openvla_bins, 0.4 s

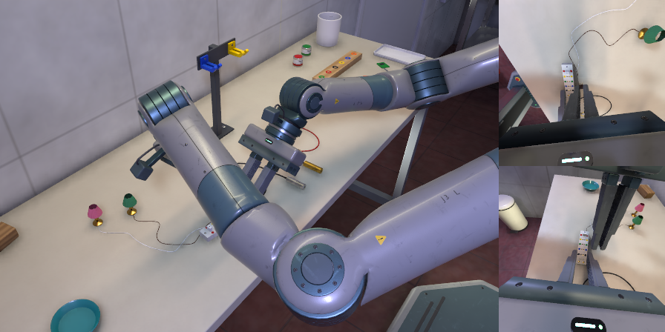R -26 88 894, -50 86 6, -70 -45 55, 24. L -72 68 881, 21 60 77, -79 -37 50, 9. Camera 654, 0 -77 -63

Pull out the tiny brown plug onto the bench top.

128 128 128 128 128 128 0 118 129 137 87 97 144 0
